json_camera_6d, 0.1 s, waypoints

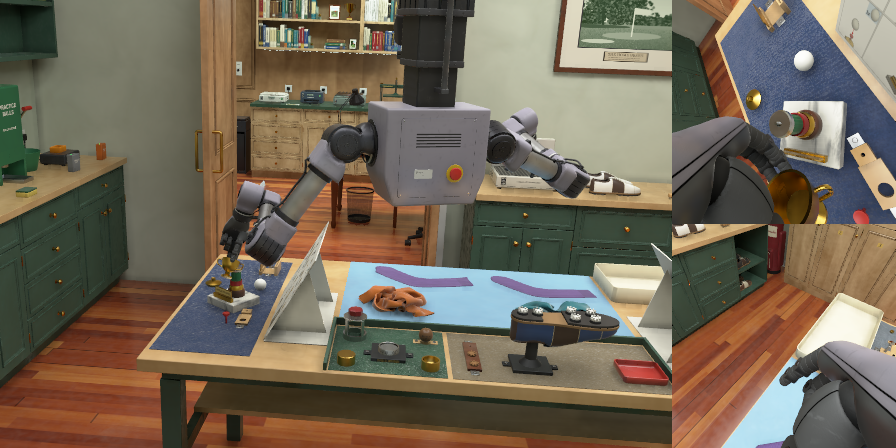R 672 -189 2496, -36 74 56, 93 28 23, 63, tips 15 -7 124, 25 99 126, 5 44 74, -11 40 66, -27 38 59. L -331 115 2188, -27 92 -27, 25 -21 -95, 50, tips 15 -14 124, 23 -79 125, 5 -80 125, -12 -43 56, -28 -40 51. Base. Camera 906, 3 -96 -27
{"right": {"position": [0.672, -0.189, 2.496], "rotation": [-0.016, -0.608, 0.794, 0.932, 0.279, 0.232], "gripper": 0.063, "thumb": [0.015, -0.007, 0.124], "index": [0.025, 0.099, 0.126], "middle": [0.005, 0.044, 0.074], "ring": [-0.011, 0.040, 0.066], "little": [-0.027, 0.038, 0.059]}, "left": {"position": [-0.331, 0.115, 2.188], "rotation": [0.931, 0.320, 0.174, 0.248, -0.206, -0.947], "gripper": 0.050, "thumb": [0.015, -0.014, 0.124], "index": [0.023, -0.079, 0.125], "middle": [0.005, -0.080, 0.125], "ring": [-0.012, -0.043, 0.056], "little": [-0.028, -0.040, 0.051]}, "base": [0.000, 0.000, 0.000]}

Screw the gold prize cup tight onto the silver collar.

{"right": {"position": [0.672, -0.188, 2.495], "rotation": [-0.016, -0.608, 0.794, 0.932, 0.279, 0.232], "gripper": 0.063, "thumb": [0.015, -0.006, 0.124], "index": [0.025, 0.101, 0.126], "middle": [0.005, 0.043, 0.075], "ring": [-0.011, 0.040, 0.066], "little": [-0.027, 0.037, 0.059]}, "left": {"position": [-0.327, 0.046, 2.245], "rotation": [0.640, -0.046, 0.767, 0.766, 0.116, -0.632], "gripper": 0.036, "thumb": [0.016, -0.031, 0.122], "index": [0.022, -0.071, 0.124], "middle": [0.005, -0.071, 0.123], "ring": [-0.012, -0.043, 0.056], "little": [-0.027, -0.039, 0.051]}, "base": [0.000, 0.000, -0.001]}
